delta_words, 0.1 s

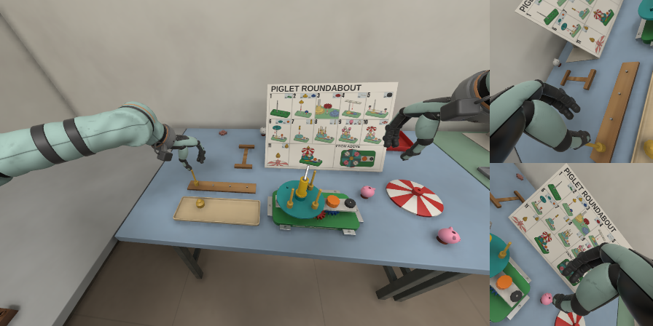R 285 217 269, 0 100 0, 2 0 100, 27, tips 13 19 104, 20 58 105, 5 58 105. L -169 343 392, 0 100 0, -59 1 -81, 28, tips 12 -19 105, 20 -59 105, 5 -60 105. Base. Head 11 26. Camera 471, -3 67 75, 100 5 0

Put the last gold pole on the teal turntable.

R right 0t500500500i500500500 L left 23 down 18 away 18 ccw 3 open 1t500500500 B500500500
